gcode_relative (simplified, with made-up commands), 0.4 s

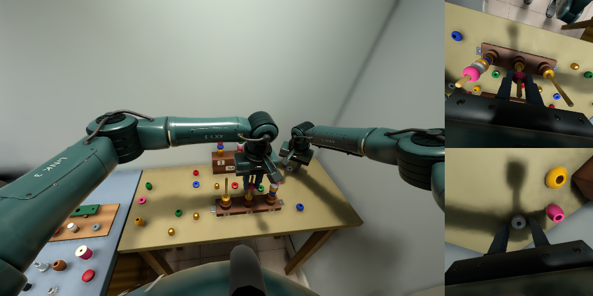R 632 -228 798, 18 -9 -98, 43 90 0, 40. L 440 -46 903, 0 0 -100, -21 98 0, 24. Base. Camera 113 9 1328, 75 8 -65, 11 -99 0

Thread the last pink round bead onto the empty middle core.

T1 G91 G1 X-0.5 Y0.2 Z-2.3
T2 G91 G1 X-0.1 Y0.0 Z-23.8 A0.0 B0.0 C0.0 S18.4
